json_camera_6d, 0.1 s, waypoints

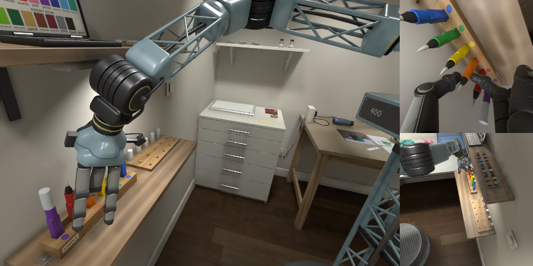R -279 115 499, -50 73 46, 47 68 -56, 20, tips 0 -23 176, 30 113 167, 0 20 178, -30 111 168. Base. Camera 443, 7 -91 -41
{"arm": {"position": [-0.279, 0.115, 0.499], "rotation": [0.727, 0.066, 0.684, 0.468, 0.680, -0.564], "gripper": 0.020, "thumb": [0.000, -0.023, 0.176], "index": [0.030, 0.113, 0.167], "middle": [0.000, 0.020, 0.178], "ring": [-0.030, 0.111, 0.168]}, "base": [0.000, 0.000, 0.000]}

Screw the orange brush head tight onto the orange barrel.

{"arm": {"position": [-0.279, 0.116, 0.500], "rotation": [0.381, -0.298, 0.876, 0.779, 0.614, -0.130], "gripper": 0.026, "thumb": [0.000, -0.025, 0.176], "index": [0.030, 0.117, 0.163], "middle": [0.000, 0.023, 0.177], "ring": [-0.030, 0.113, 0.167]}, "base": [0.000, 0.000, 0.001]}
